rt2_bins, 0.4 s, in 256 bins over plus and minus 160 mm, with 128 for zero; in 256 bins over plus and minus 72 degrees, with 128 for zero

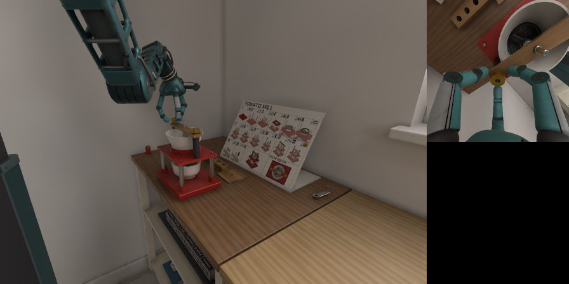R 271 490 234, 0 0 -100, -79 -62 0, 41, tips 0 -29 152, 26 15 153, -25 14 152. Base. Camera 166 -354 420, 28 91 -32, 95 -30 -1

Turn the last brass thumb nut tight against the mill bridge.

0 128 128 129 129 128 151 225 128 139 126 115 120 123 141 121 124 128 128 128
